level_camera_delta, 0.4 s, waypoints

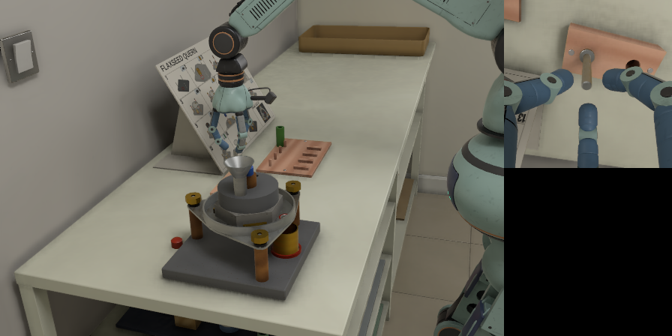R -66 530 1313, 0 100 0, -59 0 -81, 30, tips 0 -23 147, 20 11 147, -20 12 147. Base. Camera 647, -2 41 91, 100 5 0

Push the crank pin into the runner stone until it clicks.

R500528500500500500499t500500500i500500499m499501500 B500501500
